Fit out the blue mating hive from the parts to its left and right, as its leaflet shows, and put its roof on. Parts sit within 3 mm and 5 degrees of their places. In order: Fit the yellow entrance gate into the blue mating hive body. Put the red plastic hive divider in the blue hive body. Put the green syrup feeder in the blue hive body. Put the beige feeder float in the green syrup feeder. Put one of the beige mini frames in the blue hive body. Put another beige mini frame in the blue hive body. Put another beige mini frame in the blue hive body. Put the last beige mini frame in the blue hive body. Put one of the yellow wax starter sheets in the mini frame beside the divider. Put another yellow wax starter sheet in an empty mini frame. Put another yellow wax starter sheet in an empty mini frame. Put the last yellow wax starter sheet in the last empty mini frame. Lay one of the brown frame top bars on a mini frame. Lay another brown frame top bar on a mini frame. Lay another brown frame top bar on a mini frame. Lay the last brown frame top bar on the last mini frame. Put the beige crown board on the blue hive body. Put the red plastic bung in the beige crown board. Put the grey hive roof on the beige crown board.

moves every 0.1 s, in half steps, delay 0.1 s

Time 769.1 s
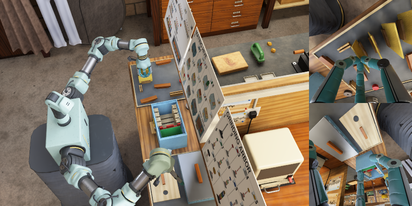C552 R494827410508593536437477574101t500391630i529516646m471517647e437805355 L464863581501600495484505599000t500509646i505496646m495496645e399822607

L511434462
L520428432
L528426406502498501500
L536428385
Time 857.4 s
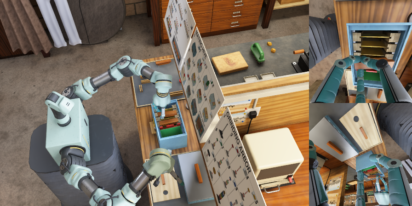C552 R494827410508593536437477574101t500391630i529516646m471517647e437804355 L488843496488599497575511565016t500508646i507496647m472484648e445803544

L496498502
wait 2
L496500502497500498500
L495502504495500497500
L497506505492500495500
L496510507490500493500
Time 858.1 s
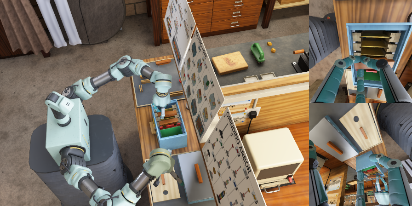C552 R494827410508593536437477574101t500391630i529516646m471517647e437804355 L488844496489599496576511565016t500508646i507496647m472484648e445803545

L497514505490500493500
L495518504
L496514502
hold
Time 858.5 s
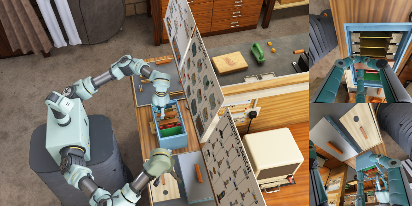C552 R494827410508593536437477574101t500391630i529516646m471517647e437804355 L488846496492599492576511564016t500508646i507496647m472484648e445807550

L497502501
hold
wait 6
L497500501503498499500
L497504501
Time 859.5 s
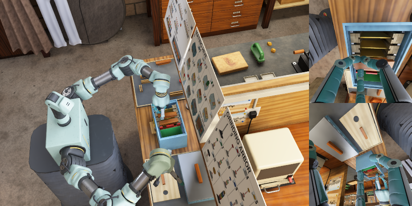C552 R494827410508593536437477574101t500391630i529516646m471517647e437804355 L488847496492599491576512564016t500508646i507496647m472484648e445808550

L497506501
L497510501500500500500
L497512501
L497510501
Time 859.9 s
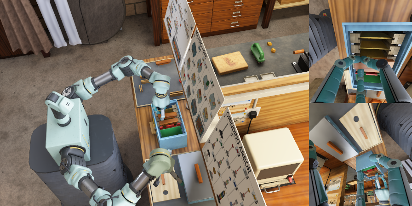C552 R494827410508593536437477574101t500391630i529516646m471517647e437804355 L488848496492599492575511565016t500508646i507496647m472484648e445809550

L497506501
L498502503
L496500507
hold
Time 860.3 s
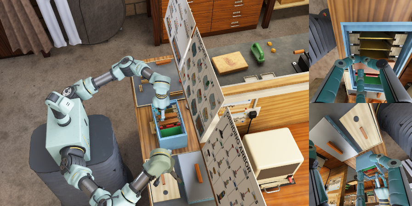C552 R494827410508593536437477574101t500391630i529516646m471517647e437804355 L488850496492599492575511565016t500508646i507496647m472484648e446810550

L497500505
hold
L498498499
L498498499
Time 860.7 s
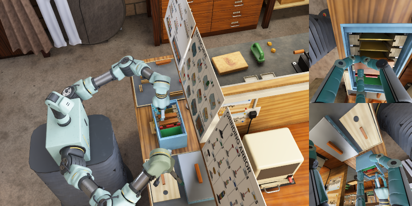C552 R494827410508593536437477574101t500391630i529516646m471517647e437804355 L488850497492599492576511565016t500508646i507496647m472484648e446810551

L500498500500502500500
L501498503
hold
L499498504500502500500
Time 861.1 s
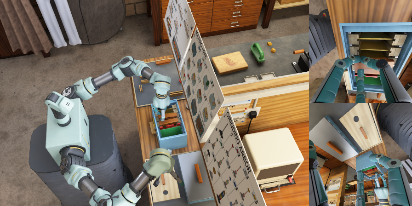C552 R494827410508593536437477574101t500391630i529516646m471517647e437804355 L488850496492599492576511564016t500508646i507496647m472484648e446810550

hold
hold
hold
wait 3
Lt500509498i507496500m492495500
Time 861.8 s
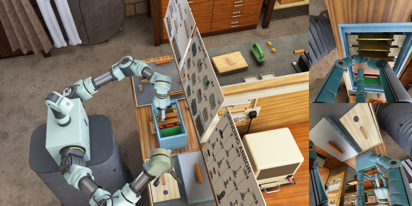C552 R494827410508593536437477574101t500391630i529516646m471517647e437804355 L488850497492599492576511563016t500508646i507496647m472484648e446810550

Lm489494500
Lt500509498i507496500
Lt500508500i507496500
Lt500503502i503498500m500500499
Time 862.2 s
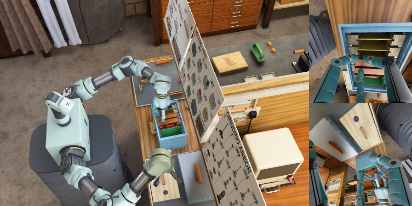C552 R494827410508593536437477574101t500391630i529516646m471517647e437804355 L489850497492599492576511563034t500516644i513493647m463479648e446810550

Lt500500502i501499500m503501499
Lt500498502m504502499
hold
hold
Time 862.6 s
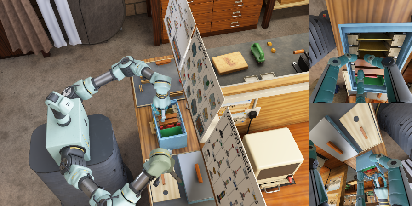C552 R494827410508593536437477574101t500391630i529516646m471517647e437804355 L489850497492599492576511563034t500518646i515491646m465480647e446810550

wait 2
L496486502
L496472502
L496454502
L497440501
L496440499
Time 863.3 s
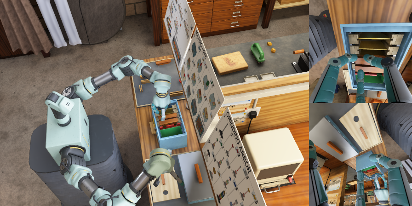C552 R494827410508593536437477574101t500391630i529516646m471517647e437804355 L489847497492599492576511564034t500517647i515491646m466480646e445808550

L496450499
L494468501
L496482502
hold
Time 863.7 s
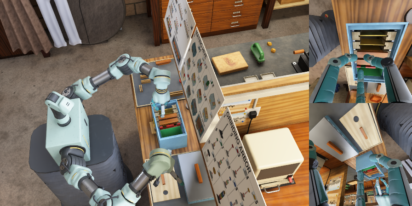C552 R494827410508593536437477574101t500391630i529516646m471517647e437804355 L488839497492599492576511563034t500517647i515491646m466480646e443802547

hold
hold
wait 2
Lt500513500m508504502
hold
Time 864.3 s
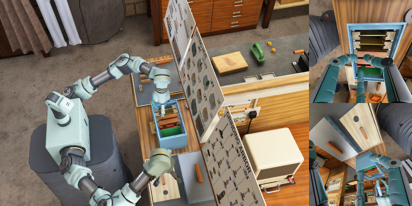C552 R494827410508593536437477574101t500391630i529516646m471517647e437804355 L488839497492599492576511563034t500518647i515491646m466480647e443801547

Lt500514500m508504502
Lt500513500m510506500
Lm511507499
Lm511506498
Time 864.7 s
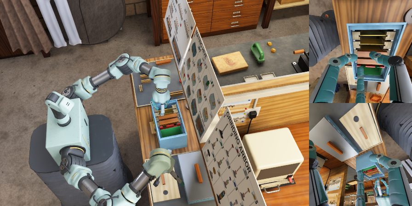C552 R494827410508593536437477574101t500391630i529516646m471517647e437804355 L488839497492599492576511563038t500535647i515491646m476486649e443801547

Lm507504498
hold
hold
L495500518
L495500537
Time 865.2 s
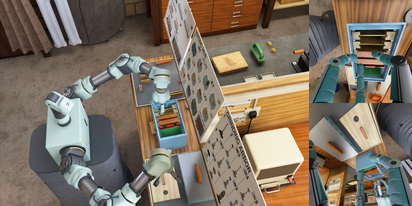C552 R494827410508593536437477574101t500391630i529516646m471517647e437804355 L488839497492599492576511563034t500539647i515491646m484491647e443801547

L490502570498498499500
L488504599499494497500
L486506624499486497500
L483510639502478497500
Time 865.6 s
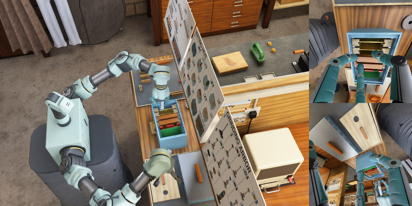C552 R494827410508593536437477574101t500391630i529516646m471517647e437804355 L488839504492599492576511564034t500539647i515491646m484491646e441802554

L483512647502468497500
L482514648503462495500
L482516648502456494500e447532599
L483518647503454492500
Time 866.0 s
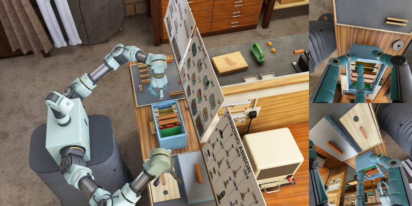C552 R494827410508593536437477574101t500391630i529516646m471517647e437804355 L486841526496600492567509574034t500539647i515491646m485491646e434804570

L484520645503452492500
L487524642504450493500
L489526638504450493500
L491530635504450493500
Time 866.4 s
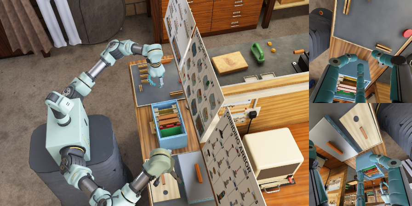C552 R494827410508593536437477574101t500391630i529516646m471517647e437805355 L485844548501600493547506588034t500539647i515491646m485491646e425809584

L492532633503450492500
L492534633503450492500
L493538636503450492500
L494542637504452493500
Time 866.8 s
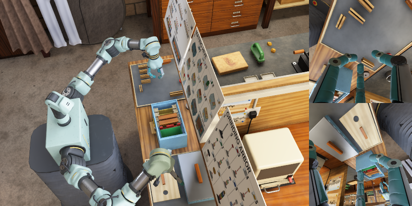C552 R494827410508593536437477574101t500391630i529516646m471517647e437804355 L484849568507600495522503598034t500539647i515491646m485491646e417814594

L495546640504452493500
L496550638504456493500
L496554638503458492500
L498558635503464492500
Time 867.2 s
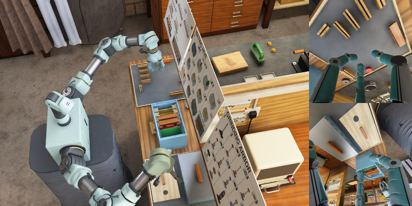C552 R494827410508593536437477574101t500391630i529516646m471517647e437804355 L484856589511599499497501600034t500539647i515491646m485491646e411819600

L498562628503474495500
L500562614502482497500
L500556588
L498546561
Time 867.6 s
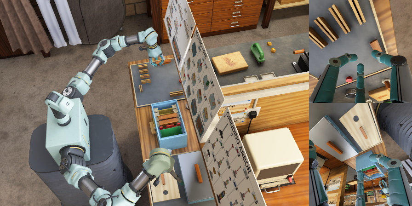C552 R494827410508593536437477574101t500391630i529516646m471517647e437804355 L484866610513599502481501598034t500539647i515491646m485491646e408825603

L498528532
hold
hold
hold
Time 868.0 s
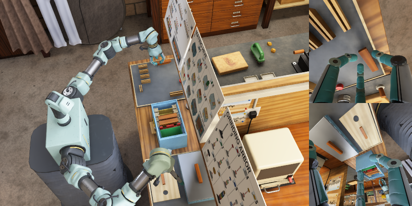C552 R494827410508593536437477574101t500391630i529516646m471517647e437804355 L484872617514599502479501598034t500539647i515491646m485491646e408828604

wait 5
L498498496
hold
hold
L498496496
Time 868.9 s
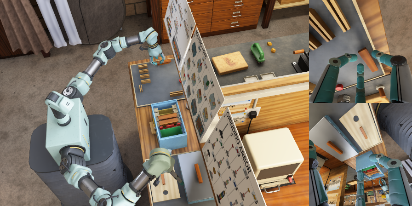C552 R494827410508593536437477574101t500391630i529516646m471517647e437804355 L484872617514599503479500598034t500539647i515491646m485491646e408828604

hold
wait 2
L498508499
L497520498500502500500
L497530498
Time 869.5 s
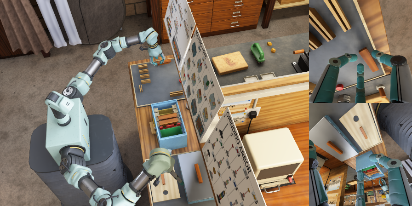C552 R494827410508593536437477574101t500391630i529516646m471517647e437804355 L484873617514599503479500598034t500539647i515491646m485491646e408828604

L497530498
L498520499
hold
hold
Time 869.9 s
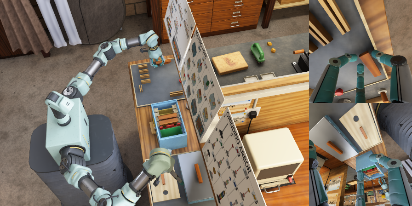C552 R494827410508593536437477574101t500391630i529516646m471517647e437804355 L484877617514599503479500598034t500539647i515491646m485491646e407831604

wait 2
Lt500491500i493504501m507504501
hold
Li492504500m507504500
Lt500496500i495503499m505503499
